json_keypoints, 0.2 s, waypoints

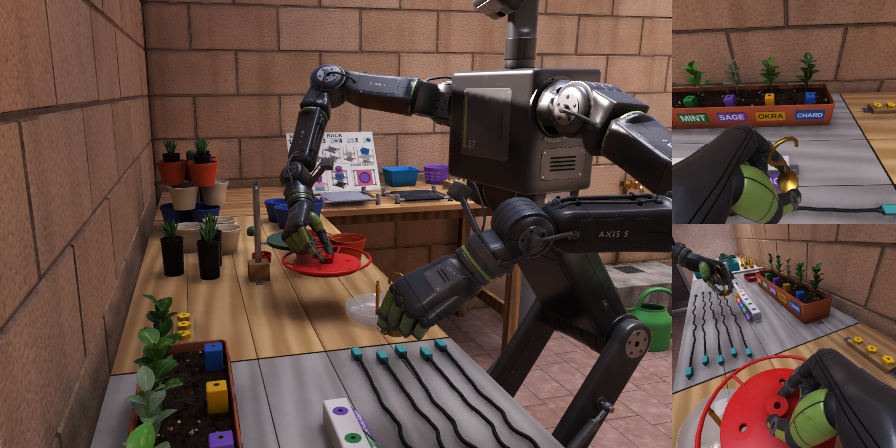R 430 -88 122, -39 50 -77, 78 63 1, 11, tips 16 28 124, 15 62 126, 7 45 63, -10 43 56, -22 42 51. L 481 342 142, 9 -55 -83, -99 -16 0, 10, tips 16 -29 124, 15 -63 125, 7 -45 63, -10 -43 56, -22 -42 51. Base. Camera 840 1015 469, -36 -90 -23, -93 37 0
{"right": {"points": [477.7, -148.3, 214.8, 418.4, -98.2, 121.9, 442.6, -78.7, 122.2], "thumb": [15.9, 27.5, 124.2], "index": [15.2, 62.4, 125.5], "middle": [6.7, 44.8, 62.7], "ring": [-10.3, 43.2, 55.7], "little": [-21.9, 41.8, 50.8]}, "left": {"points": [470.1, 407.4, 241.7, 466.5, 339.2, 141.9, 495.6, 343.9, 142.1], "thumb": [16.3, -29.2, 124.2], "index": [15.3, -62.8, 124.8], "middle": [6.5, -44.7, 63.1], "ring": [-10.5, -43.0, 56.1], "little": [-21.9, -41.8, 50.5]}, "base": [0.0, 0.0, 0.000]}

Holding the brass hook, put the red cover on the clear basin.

{"right": {"points": [454.2, -126.8, 212.7, 398.9, -73.5, 120.1, 414.3, -60.8, 120.3], "thumb": [17.9, 48.4, 117.4], "index": [18.5, 41.6, 118.6], "middle": [6.6, 44.8, 62.6], "ring": [-10.1, 42.7, 55.8], "little": [-21.5, 41.8, 50.7]}, "left": {"points": [469.8, 407.5, 242.2, 470.9, 340.1, 142.4, 490.7, 343.2, 142.5], "thumb": [16.9, -47.2, 118.2], "index": [18.2, -44.0, 117.9], "middle": [6.5, -44.8, 63.1], "ring": [-10.7, -43.2, 56.1], "little": [-21.2, -41.0, 51.1]}}
